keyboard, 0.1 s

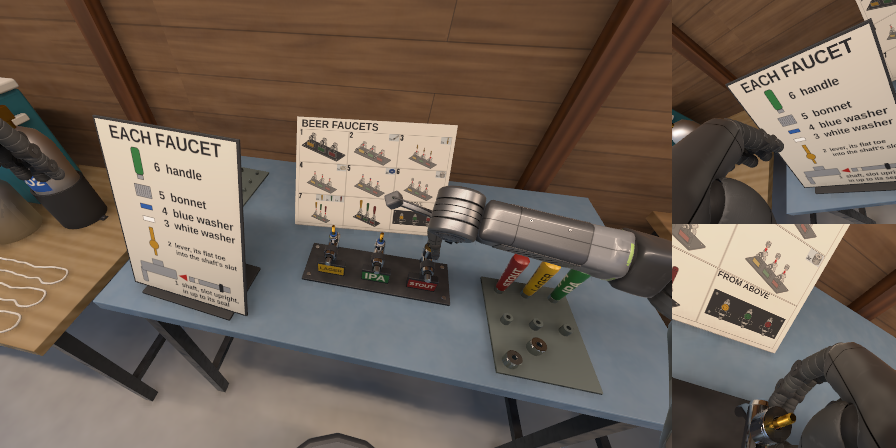R 214 493 410, 0 100 0, 47 0 88, 19, tips 4 30 123, 24 64 125, 11 64 125, -10 43 56, -22 42 51. L -323 196 221, 0 100 0, 16 0 -99, 96, tips 15 12 123, 21 -106 124, 4 -106 125, -13 -107 122, -28 -104 102. Base. Head -9 45. Camera 620, 0 71 70, 100 0 0

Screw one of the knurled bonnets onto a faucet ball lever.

R> z3 index 0 2 0
